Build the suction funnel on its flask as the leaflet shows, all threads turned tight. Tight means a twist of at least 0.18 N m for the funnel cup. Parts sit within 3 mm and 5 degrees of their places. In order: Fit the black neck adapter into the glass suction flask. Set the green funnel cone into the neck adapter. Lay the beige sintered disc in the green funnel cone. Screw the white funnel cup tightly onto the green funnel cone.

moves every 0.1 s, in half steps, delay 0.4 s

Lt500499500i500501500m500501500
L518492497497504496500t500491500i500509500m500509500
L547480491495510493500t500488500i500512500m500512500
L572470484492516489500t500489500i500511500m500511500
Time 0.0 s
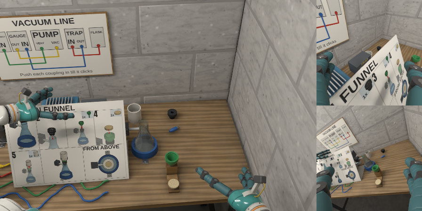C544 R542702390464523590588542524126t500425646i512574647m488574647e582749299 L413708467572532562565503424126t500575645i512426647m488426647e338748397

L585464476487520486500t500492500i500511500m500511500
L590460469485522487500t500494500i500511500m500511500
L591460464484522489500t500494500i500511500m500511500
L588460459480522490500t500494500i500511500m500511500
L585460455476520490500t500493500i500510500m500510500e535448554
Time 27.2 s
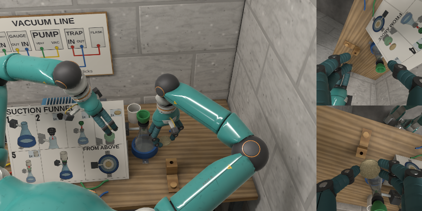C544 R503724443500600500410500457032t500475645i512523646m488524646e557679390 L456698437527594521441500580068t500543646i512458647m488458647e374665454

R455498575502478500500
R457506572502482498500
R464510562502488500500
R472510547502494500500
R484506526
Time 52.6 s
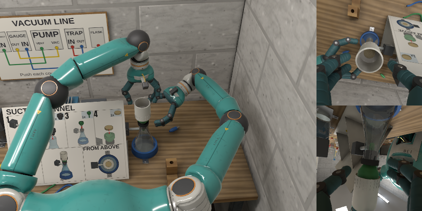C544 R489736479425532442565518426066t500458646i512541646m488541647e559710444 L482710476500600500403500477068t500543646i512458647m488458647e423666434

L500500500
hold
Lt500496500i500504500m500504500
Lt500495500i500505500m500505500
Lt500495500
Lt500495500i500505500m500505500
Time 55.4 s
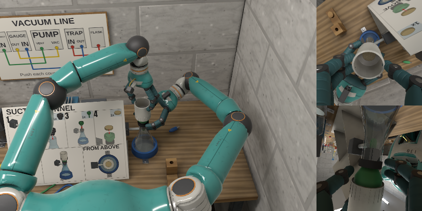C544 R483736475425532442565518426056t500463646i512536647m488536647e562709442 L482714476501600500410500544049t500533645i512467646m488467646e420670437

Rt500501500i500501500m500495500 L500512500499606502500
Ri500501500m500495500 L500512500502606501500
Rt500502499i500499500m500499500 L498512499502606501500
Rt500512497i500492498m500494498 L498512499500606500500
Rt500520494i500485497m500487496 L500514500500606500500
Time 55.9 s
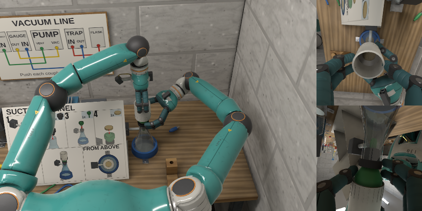C544 R484736475425532442565518426042t500470646i512530647m488529647e562709442 L482714476501600500487500599049t500533645i512467646m488467646e420673438

L499514502500606500500
Rt500519493i500484496m500485495 L498512501502606501500
Rt500521492i500483495m500484495 L498512501502604501500
Rt500523491i500481494m500482494 L497512503500604500500
Ri500481495 L499512504500606500500
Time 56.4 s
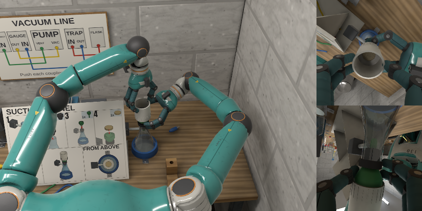C544 R483736475425532442565518426037t500473645i512530646m488526646e562709442 L482715476500600500581500559049t500533645i512467646m488467646e420676439

L499512504500604500500
L498512501500588500500
L498512501500572500500
L497512503500566500500
L499512504500566500500
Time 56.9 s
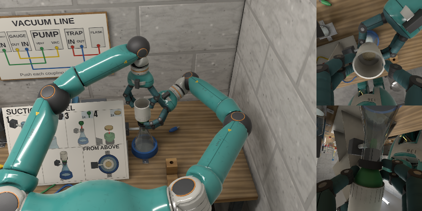C544 R483736475425532442565518426036t500474645i512529646m488525646e562709442 L482715476500600500594500466049t500534645i512468646m488468646e421678440

L499512502500564500500
L498512501500564500500
L498512501500564500500e494496500
L498512501500564500500e492490498
L498512501498566499500
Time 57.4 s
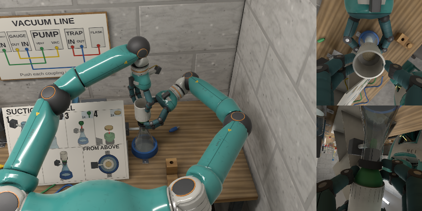C544 R483736475425532442565517426036t500474645i512529646m488525646e562709442 L483715476500600500553500415049t500534645i512468646m488468646e421679440

L497512503498566501500
L497512503499564502500
R500500500500500500500 L500500500500498500500i500518496m500518496
R500500500
Rt500520493i500480494m500481494 L499502502
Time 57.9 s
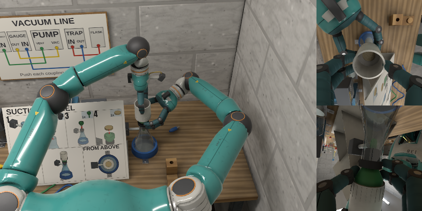C544 R483736475425532442565518426036t500475645i512529646m488525646e562709442 L483715476500600500496500400049t500534645i512468646m488468646e420678440

hold
hold
Rt500519494i500483496m500484495 L500502500500498500500t500477494i500517497m500517497
R498500501502498501500t500509497i500492498m500493498 Lt500489498i500508499m500508499
R498500501502496501500t500499500i500501500m500501500 L498502501500496500500t500501500i500499500m500499500
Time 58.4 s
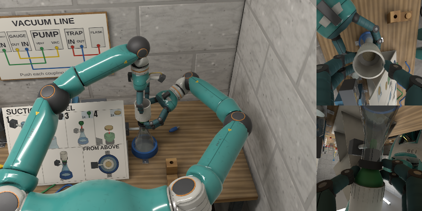C544 R483736475425533442565517426035t500475644i512529646m488525646e562709442 L483715476500600501492501400049t500534645i512468646m488468646e420678440

R498500501499496502500t500498500i500502500m500502500 Lt500502500i500499500m500499500
R500500500499496502500t500497500i500502500m500502500 L500504500498496499500t500502500i500497500m500497500
R500500500t500497500i500503500m500503500 L500502500t500503500i500496500m500496500
R500500500500498500500t500489500i500509500m500511500 L500500500500498500500t500505500i500494500m500494500
R501500502t500488500m500510500 L500494500500498500500i500496500
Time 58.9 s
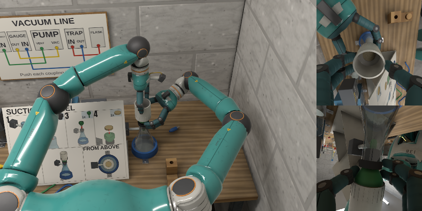C544 R483736475426533441566517427038t500473645i512531646m488527646e561709443 L483715476500600501494501400052t500536645i512466646m488466646e420678440

R516500511500502500500t500492500i500504500m500507500 L499468496500502500500
R533496522500508500500 L495440490500508500500t500501500m500499500e507458483
R552486536i500499500 L485424479500508500500e493438473
R562476545 L476424466e481434474
R554474543 L471442463e466448480
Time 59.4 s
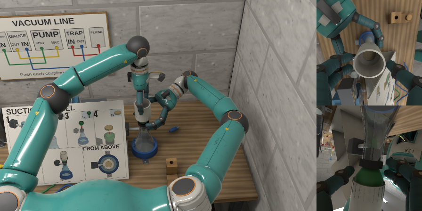C544 R484736475427532439567517428059t500462645i512539646m488536646e560709444 L482714476500600500496500400063t500541645i512461646m488461646e420678440

R541480533501500498500 L472466467e464464488
R524488517 L485484481e477480491
R509496505500500500500t500500501 L496496493
hold
hold
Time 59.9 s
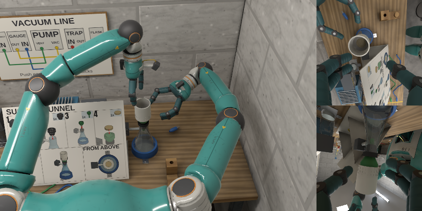C544 R497731486425532442565517426060t500461645i512539646m488537646e556708445 L477696469501600500492500400064t500541645i512461646m488460646e417664434

hold
hold
hold
hold
hold
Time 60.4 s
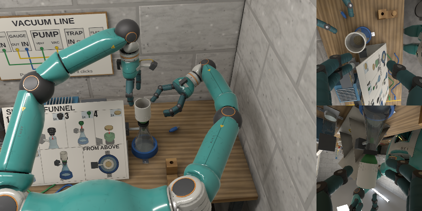C544 R499730487425532442565517426060t500461646i512539646m488537646e554708446 L476695467501600500492500400064t500541645i512461646m488460646e414661433

hold
hold
hold
hold
hold
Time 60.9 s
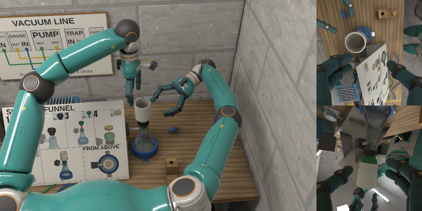C544 R499730487425532442565517426060t500461646i512539646m488537646e554708446 L476695467501600500492500400064t500541645i512461646m488460646e414661433

hold
hold
hold
hold
hold
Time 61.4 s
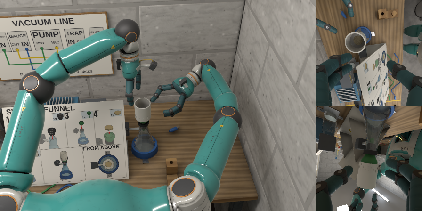C544 R499730487425532442565517426060t500461646i512539646m488537646e554708446 L476695467501600500492500400064t500541645i512461646m488460646e414661433

done
